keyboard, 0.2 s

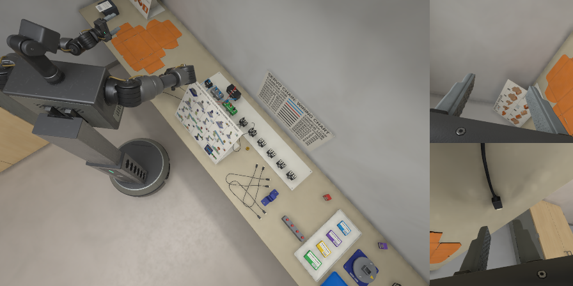R -358 1449 928, -66 74 8, -12 0 -99, 32. L -511 1024 1081, 56 13 82, -1 99 -15, 72. Base. Camera 2284, 6 94 32, 100 -6 0

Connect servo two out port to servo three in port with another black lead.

R> a7 f14 w1 x1
